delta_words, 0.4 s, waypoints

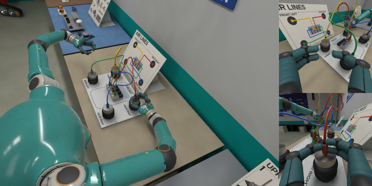R 19 773 762, -57 -4 82, 82 -3 57, 6, tips 0 -14 130, 12 7 131, -12 11 131. L -282 703 1116, 89 32 -32, -34 0 -94, 30, tips 0 24 130, 12 -23 131, -12 -23 131. Base. Camera 1668, 4 70 71, 100 -6 0

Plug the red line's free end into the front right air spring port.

R down 11 tipaway 0 close 6t500518487i500485490m500485491 L right 0t500500500i500500500m500500500 B500500500
